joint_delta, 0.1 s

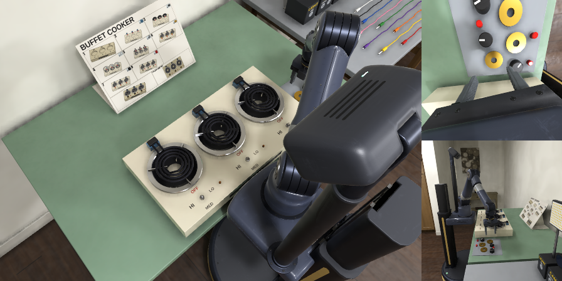R joints 56 48 83 0 49 25, 333 -398 85, 0 1 -100, -99 -16 0, 67. Torso joints 530. Base. Camera -62 429 1118, 37 -33 -87, -66 -75 0

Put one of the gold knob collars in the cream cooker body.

R514536488498477444500 B500500500
